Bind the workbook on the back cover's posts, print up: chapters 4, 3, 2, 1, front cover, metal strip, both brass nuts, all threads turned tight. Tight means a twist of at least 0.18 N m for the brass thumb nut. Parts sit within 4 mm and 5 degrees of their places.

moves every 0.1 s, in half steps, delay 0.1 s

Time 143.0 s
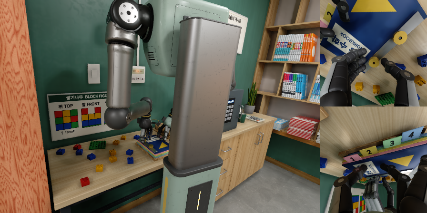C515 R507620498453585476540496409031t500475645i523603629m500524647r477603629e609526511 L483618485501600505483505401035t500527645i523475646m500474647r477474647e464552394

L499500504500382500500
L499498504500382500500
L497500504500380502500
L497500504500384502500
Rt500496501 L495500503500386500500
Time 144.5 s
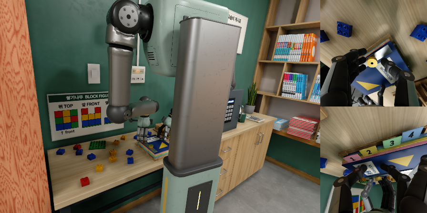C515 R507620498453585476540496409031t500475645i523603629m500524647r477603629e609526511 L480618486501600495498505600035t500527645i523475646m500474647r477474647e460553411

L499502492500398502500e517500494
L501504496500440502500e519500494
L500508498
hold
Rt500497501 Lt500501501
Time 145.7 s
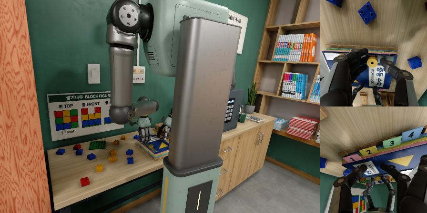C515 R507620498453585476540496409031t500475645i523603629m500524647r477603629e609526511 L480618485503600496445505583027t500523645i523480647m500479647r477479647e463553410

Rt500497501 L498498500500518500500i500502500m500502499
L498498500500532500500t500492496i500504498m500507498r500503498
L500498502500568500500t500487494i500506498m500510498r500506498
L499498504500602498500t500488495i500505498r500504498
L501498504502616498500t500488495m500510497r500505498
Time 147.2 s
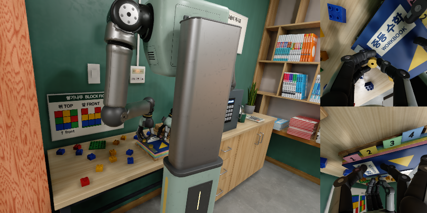C515 R507620498453585476540496409031t500475645i523603629m500524647r477603629e609526511 L483618486495600502592505461016t500515644i523497642m500481646r477487645e458552400

Rt500497501 L495498493500618500500t500478489i500499500r500509496
L493498495500618500500t500479490r500509497
L492498497500618498500m500516495
L490498497500620498500i500499501
L488498498500618498500
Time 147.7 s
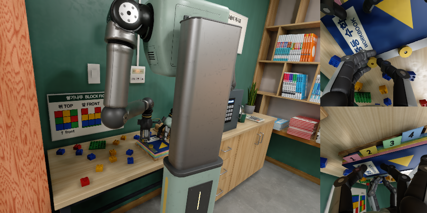C515 R507620498453585476540496409031t500475645i523603629m500524647r477603629e609526511 L484618484499600505505505400017t500516644i523496642m500481646r477487645e461552395

L488498500500616500500
L490498501500616500500t500480490r500507497e530504528
L490498503500620500500t500481491
L489498505500618500500t500482492i500499501r500506498
L489498507500614500500i500499500m500516494
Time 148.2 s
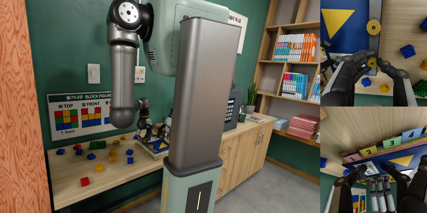C515 R507620498453585476540496409031t500475645i523603629m500524647r477603629e609526511 L482618483504600503412505453017t500515644i523495643m500481647r477488645e468553399

L491498507498612500500t500483492e535500537
L493498507498612500500t500484493i500499500r500506498e531500526
L495498507500614500500t500485493e518500519
L495498507500616500500e506500513
L497498506500616500500e498500512
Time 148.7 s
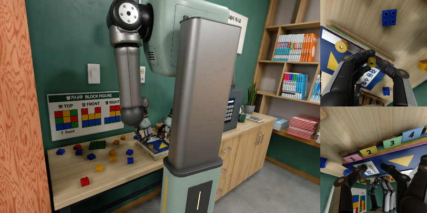C515 R507620498453585476540496409031t500475645i523603629m500524647r477603629e609526511 L480618484505600497417506556017t500514644i523494643m500480647r477487646e476553406

L497498506500618500500e492502511
L497498506500620500500e488502511
Rt500496501 L499498504500618500500e486502510
L499498504502620500500e483502510
L500498502502618500500e483502510
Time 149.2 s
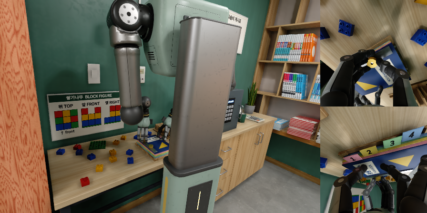C515 R507620498453585476540496409031t500475645i523603629m500524647r477603629e609526511 L481618486500600494513506599017t500514644i523494643m500480647r477487646e474553409

L498498502500610500500e485502510
L496498499500568500500
L494498499500524500500
hold
hold
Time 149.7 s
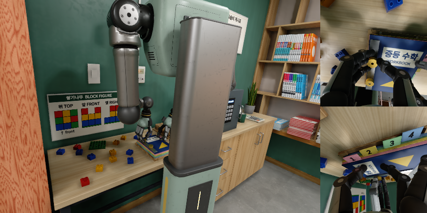C515 R507620498453585476540496409031t500475645i523603629m500524647r477603629e609526511 L482618487496600497578505563017t500515644i523494643m500481646r477488645e471553411

L498500498500500500500
Rt500497501
hold
hold
L498500498500500500500
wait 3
L498498498500496500500t500484493m500515495
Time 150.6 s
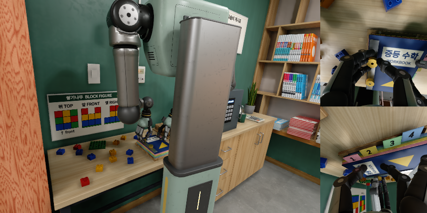C515 R507620498453585476540496409031t500475645i523603629m500524647r477603629e609526511 L482618487496600496578505562017t500515644i523494643m500481646r477488645e471553411

L494498497500480500500t500492497m500507498r500503499
L490498499502466500500t500501500m500501500r500501500
L492498499502472500500i500499500m500499500r500499500
L494498497500476500500
Rt500497502 L494498497500444500500t500500499i500498500m500498500r500499500
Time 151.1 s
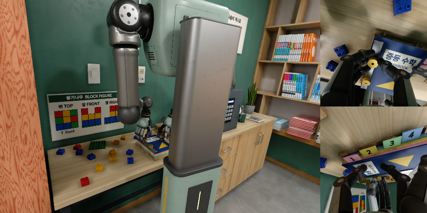C515 R507620498453585476540496409031t500475645i523603629m500524647r477603629e609526511 L481618486497600496565505576020t500518645i523494643m500480647r477487646e471553410

L493498495500404500500t500500499i500497501m500498500r500498500
L495498493502384500500t500505500i500493501m500495500r500494500
L499498492502382500500t500510500i500486502m500492499r500489499
L499498492500384500500t500508501i500486503m500494500r500488500
L501498492500384500500i500489502m500498500r500493500
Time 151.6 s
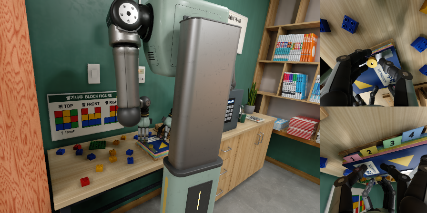C515 R507620498453585476540496409031t500475645i523603629m500524647r477603629e609526511 L480618485502600495478505597032t500524644i523484644m500474646r477478646e473553404

L501500492500382502500m500501500r500499500
L503500492500382502500i500497500r500501500
Rt500496501 L505498495500382500500
L505498495500380500500
L507500495502382502500i500499501
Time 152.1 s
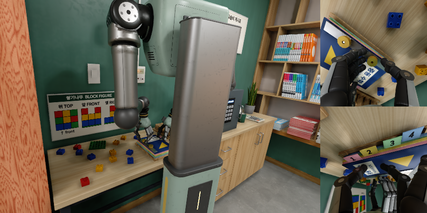C515 R507620498453585476540496409031t500475645i523603629m500524647r477603629e609526511 L481618484505600498403506523035t500526645i523476646m500474646r477474646e472552396

L506500497500382502500
L504500499500382500500
L506500501500380500500r500500501
Rt500496501 L506498501500382500500
L504498503500384502500
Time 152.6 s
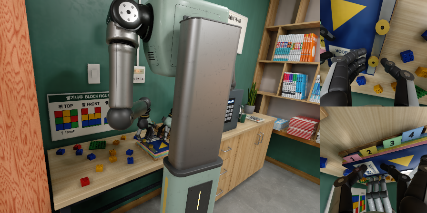C515 R507620498453585476540496409031t500475645i523603629m500524647r477603629e609526511 L483618484503600504438505422035t500526645i523475647m500474646r477474647e467552393

L503500505500384502500
L501500504500380500500
L499500504500382500500e487504539
L499500504500382502500
L499498504500382502500
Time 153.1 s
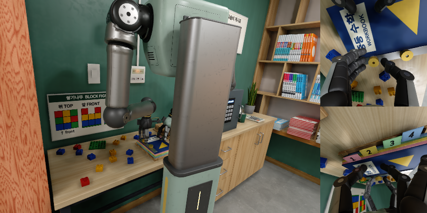C515 R507620498453585476540496409031t500475645i523603629m500524647r477603629e609526511 L483618486498600505542505410035t500526645i523475647m500474646r477474647e462553399

L495498503500384500500
L495500503500384500500
L496500501498384500500e494498542
Rt500497501 L494500501498386502500e490498527
L492500501498382502500e492498513
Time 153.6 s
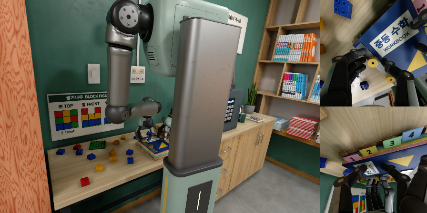C515 R507620498453585476540496409031t500475645i523603629m500524647r477603629e609526511 L482618487495600500600505496035t500526645i523475647m500474646r477474647e459553410

L492498499500380502500e497498508
L493498495500382500500e501500504
L493500495500382500500e506502499
L495500493498380500500e509502493
L497500494500380500500e511500491
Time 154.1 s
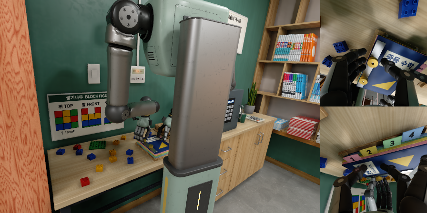C515 R507620498453585476540496409031t500475645i523603629m500524647r477603629e609526511 L480618486498600495548505588035t500526645i523475647m500474646r477474647e459553412

L497500494500380502500e513500496
L499500492498382502500e515500496
L499500492498388500500e517500492
L499500494500428500500e513502494
L500500498500472500500
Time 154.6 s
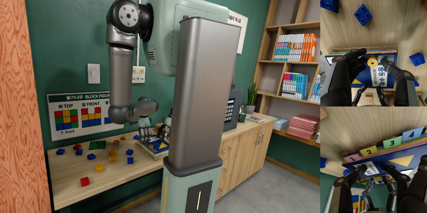C515 R507620498453585476540496409031t500475645i523603629m500524647r477603629e609526511 L480618485503600496447506584035t500526645i523475647m500474646r477474647e463553410

hold
hold
L496498499500504500500t500499500i500502500m500501500r500502500
L496498499500508500500t500495500i500506500m500504500r500506500
L498498500500512500500t500492500i500509500m500508500r500509500
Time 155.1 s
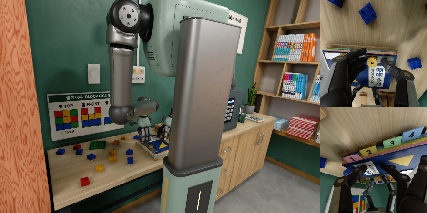C515 R507620498453585476540496409031t500475645i523603629m500524647r477603629e609526511 L480618485503600495444506582034t500526645i523476647m500474646r477475647e463553410

L498498500502514500500t500490500i500506500m500510500r500506500
L498498500502516500500t500495500i500506500m500506500r500506500
L498500500500524500500t500495500i500505500m500499500r500505500
L498500502500560500500t500493497i500504498m500505498r500505498
Rt500497502 L497500504500598500500t500482492i500509496m500512496r500509496
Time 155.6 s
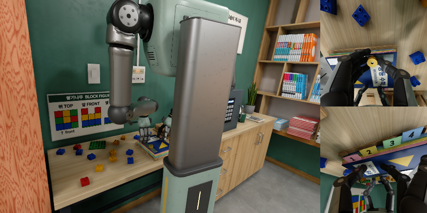C515 R507620498453585476540496409031t500475645i523603629m500524647r477603629e609526511 L480618485502600495461505592022t500518645i523485647m500478647r477485647e462553409

L501498504502616498500t500476486i500512494m500519493r500512494
L501498504502620498500t500479489i500509497m500516495r500510496
R503508496 L502498500502618500500i500506498m500517494r500511496
Rt500496501 L502498500502618500500i500502500
L500498498500620498500t500481490
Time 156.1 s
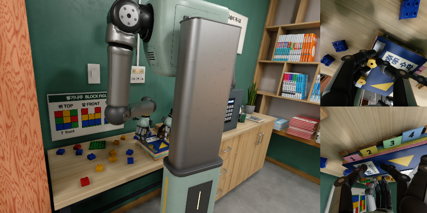C515 R507620498453585476540496409030t500475645i523603629m500524647r477603629e609526511 L481618487496600496563506577016t500514643i523497642m500480646r477488645e460553407

Rt500496501 L498498498500618498500t500482492m500516495r500509497
L499498496500620498500i500499500m500515495
L499498496500620498500m500514495r500507497
L497498495502618498500t500482492i500498501m500512496r500506498
L497498495502618498500r500505498
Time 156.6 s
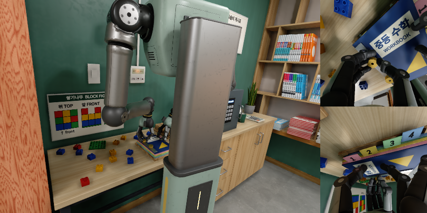C515 R507620498453585476540496409031t500475645i523603629m500524647r477603629e609526511 L483618487495600500597505476016t500515644i523497642m500481646r477489645e459553401

L495498495500616500500t500483492i500498501
L493498495500620500500m500511496
L491498495500620498500t500484493m500511497r500504499
L488498496502618498500
L488498498502620500500
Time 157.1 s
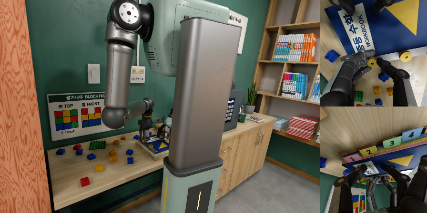C515 R507620498453585476540496409031t500475645i523603629m500524647r477603629e609526511 L484618485499600504520505402017t500516644i523495643m500481647r477489646e461552396

L488498500500616500500
L486498502500620500500t500485493e530504520
L486498502500618498500i500499500m500511496r500503498e528504528
L485498504500616500500t500485494i500499501e530502534
L487500506500616500500t500486494
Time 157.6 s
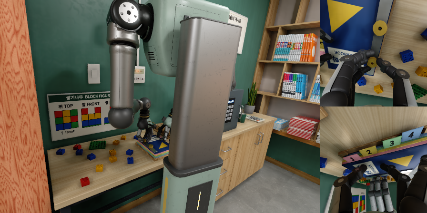C515 R507620498453585476540496409031t500475645i523603629m500524647r477603629e609526511 L482618483504600503421505439017t500515644i523494643m500480647r477488646e467553397

Rt500497501 L487498508500616500500
L489498509500614500500m500514495r500506498e531500537
L491498509500614500500t500486494i500501499m500516495r500507498e525498524
L493498509500612500500e520498517
Rt500497501 L495498509500614500500t500488495r500508498e510498514
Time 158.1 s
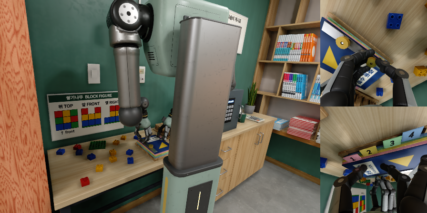C515 R507620498453585476540496409031t500475645i523603629m500524647r477603629e609526511 L480618484505600498410505543017t500513643i523494643m500479647r477486646e474553405

L497498508500614500500e502500512
L497498508500618500500e494500513
L497498506500618502500t500490496i500499501m500515496r500507498e488500511
Rt500497501 L497500506500618502500e485502508
L497500504500618500500t500491496i500498501m500514496r500506498e485502510
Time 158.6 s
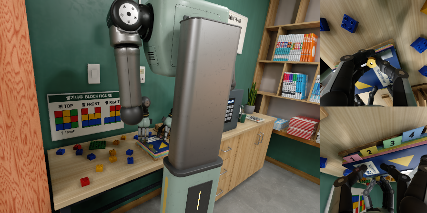C515 R507620498453585476540496409031t500475645i523603629m500524647r477603629e609526511 L480618486500600495497505600017t500513644i523494643m500479647r477487646e474553409

L497498504500618500500t500492497m500513496r500505499e482500512
L497500504500616500500i500498501m500511497r500504499e479500509
L496500501500578500500t500492497r500503499
L492500499500530500500m500509497
Lt500492497i500499500m500508497r500502499
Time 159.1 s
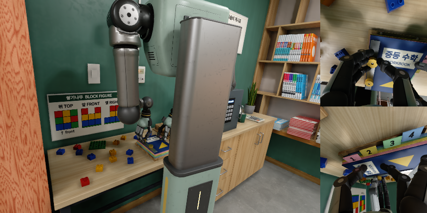C515 R507620498453585476540496409031t500475645i523603629m500524647r477603629e609526511 L482618487497600496577505563017t500516645i523492645m500481647r477488646e471553411

Lr500501499
L498500498500500500500
hold
hold
hold
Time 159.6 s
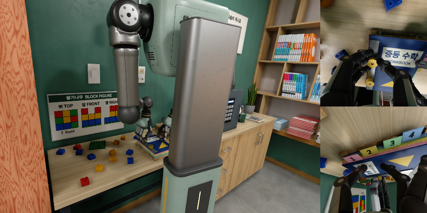C515 R507620498453585476540496409030t500475645i523603629m500524647r477603629e609526511 L482618487497600496578505562017t500516645i523491645m500481647r477488646e471553411

L500500498500500500500
hold
Rt500496501
L498498498
hold
L496500497500490500500t500496499m500505499r500501500
L492500499500472502500t500499500m500501500r500501500
